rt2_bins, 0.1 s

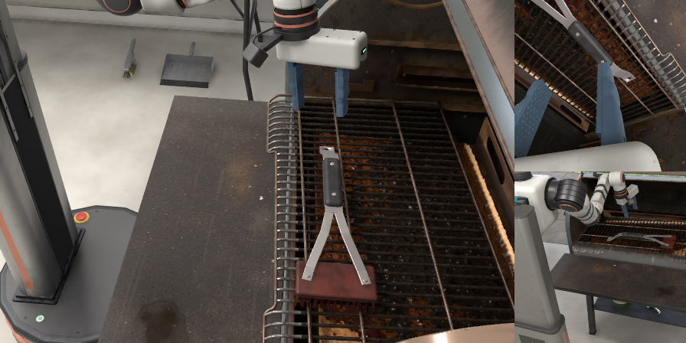R 548 -210 304, 16 -13 -98, -89 41 -20, 62. Camera 506 -912 805, -2 73 -69, 100 7 4

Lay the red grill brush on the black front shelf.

0 131 122 126 124 127 149 90
